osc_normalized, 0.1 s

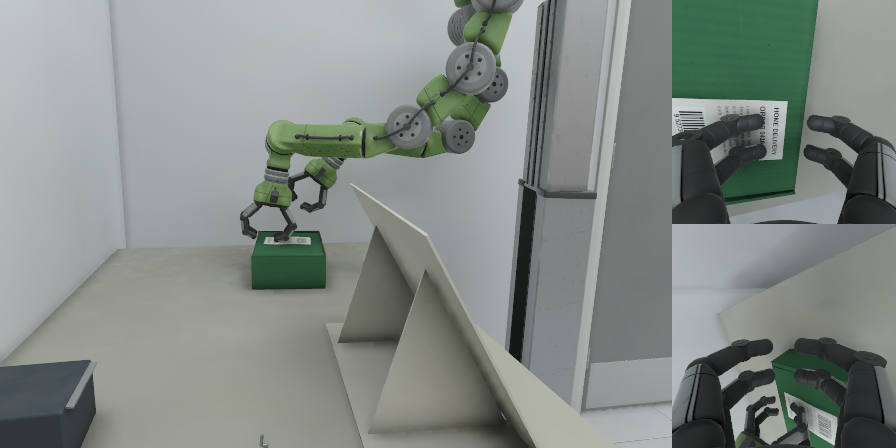R 556 -47 143, 62 4 -79, -79 -3 -62, 20, tips 18 -18 131, 18 18 130, -18 18 130, -18 -18 130. L 593 143 81, 17 5 -98, 95 25 18, 42, tips 18 30 130, 18 -28 130, -18 -26 130, -18 30 131. Base. Camera 253 1304 364, 14 -97 -20, -99 -14 1

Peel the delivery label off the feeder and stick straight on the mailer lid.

[0.000, 0.000, 0.000, 0.000, 0.000, 0.000, 0.68, 0.000, 0.000, 0.000, 0.000, 0.000, 0.000, 0.000, 0.000, 0.000, 0.000, 0.000, 0.000, 0.000, 0.000, 0.000, 0.000, 0.000, 0.000, 0.24, 0.000, 0.000, 0.000, 0.000, 0.000, 0.000, 0.000, -0.008, 0.001, 0.000, 0.000, 0.000, 0.000, 0.000, 0.000]
